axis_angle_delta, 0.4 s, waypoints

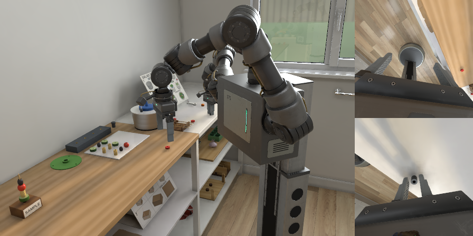R -123 -786 18, 0 0 -100, 18 -98 0, 27. L 454 56 300, 0 0 -100, 0 -100 0, 110. Base. Camera 756 1080 743, -30 -89 -34, -94 34 -4

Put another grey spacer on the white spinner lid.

right position: 0.0 0.0 0.4; rotation: -0.07 0.09 0.99 0.5; gripper: 0.0
left position: 0.0 0.0 0.0
base: 0.0 0.0 0.0
